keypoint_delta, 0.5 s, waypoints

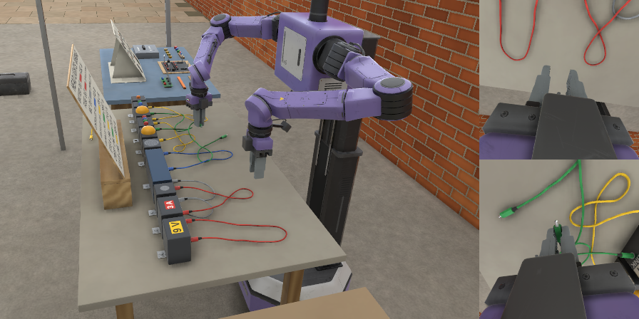R -131 691 1584, 0 100 0, -83 0 -56, 11. L 81 622 1087, 0 100 0, -30 0 95, 30. Base. Camera 1569, 2 47 88, 100 -5 0

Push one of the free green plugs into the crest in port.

R435500492493500475507500525 L500500500 B500500500
